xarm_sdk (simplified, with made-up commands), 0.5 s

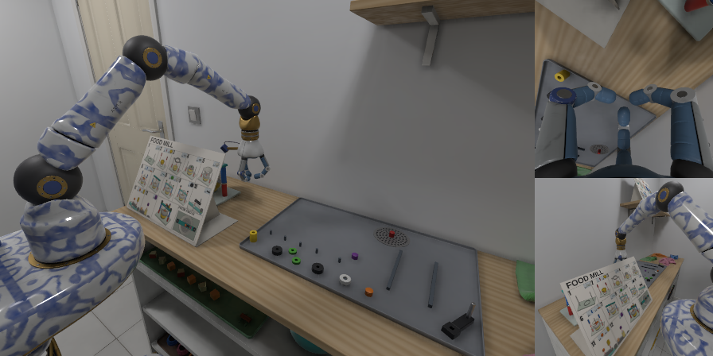R 579 -132 145, 0 -1 -100, 100 6 0, 20, tips 0 -21 130, 15 8 128, -15 9 128. Base. Camera -93 -669 504, 76 53 -38, 57 -82 0
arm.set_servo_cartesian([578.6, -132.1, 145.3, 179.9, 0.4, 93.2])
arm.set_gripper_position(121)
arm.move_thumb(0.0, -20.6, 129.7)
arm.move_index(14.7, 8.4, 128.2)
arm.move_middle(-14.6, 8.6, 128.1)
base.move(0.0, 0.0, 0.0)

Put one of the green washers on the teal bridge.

arm.set_servo_cartesian([521.6, -257.6, 106.8, 179.9, 0.3, 94.7])
arm.set_gripper_position(215)
arm.move_thumb(0.0, -25.9, 132.9)
arm.move_index(22.5, 13.2, 133.0)
arm.move_middle(-22.5, 13.4, 132.9)
base.move(0.0, -0.1, 0.0)
